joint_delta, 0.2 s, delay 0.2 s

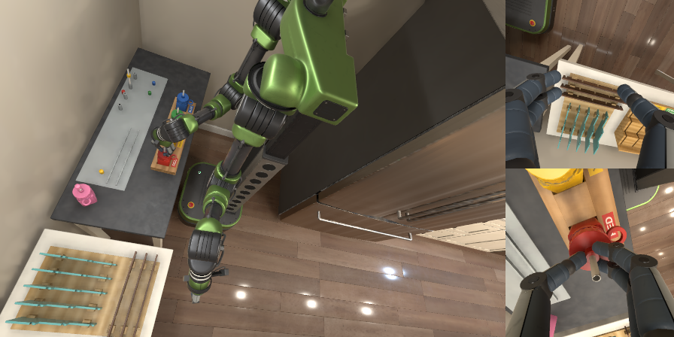R joints -58 8 95 -34 -91 -112, 355 127 971, -8 0 -100, -97 24 8, 5, tips 0 -12 144, 12 12 146, -12 10 146. L joints 81 5 129 -14 -96 -165, 115 630 1152, 0 0 -100, -22 97 0, 70, tips 0 44 146, 12 -43 147, -12 -43 147. Torso joints 789. Base. Camera 213 655 2012, -24 -46 -85, -94 -13 33

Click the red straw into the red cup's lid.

R499500497502496499495t500523488i500479491m500482492 L499503499499498500501t500500500i500500500m500500500 T498 B500500500
